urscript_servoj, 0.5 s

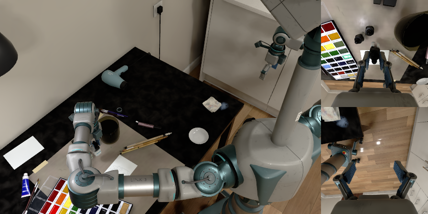R joints 113 77 -100 113 97 -95 18, 419 -398 204, -1 1 -100, 30 -95 -1, 96. L joints 118 73 -119 97 -85 82 -132, 466 462 138, -1 1 -100, 44 -90 -1, 25. Torso joints 288. Camera -254 540 1197, 56 -30 -77, -47 -88 0
servoj([1.9662, 1.3408, -1.7395, 1.9659, 1.6935, -1.6629, 0.3212]) # right
rq_move(0) # right
servoj([2.0619, 1.2715, -2.0814, 1.6996, -1.4759, 1.4371, -2.2986]) # left
rq_move(189) # left
set_torso([0.288])

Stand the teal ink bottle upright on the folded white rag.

servoj([1.9683, 1.3409, -1.7378, 1.9660, 1.6946, -1.6651, 0.3213]) # right
servoj([2.1387, 1.1845, -2.0488, 1.8764, -1.4120, 1.4929, -2.0783]) # left
rq_move(223) # left
set_torso([0.287])
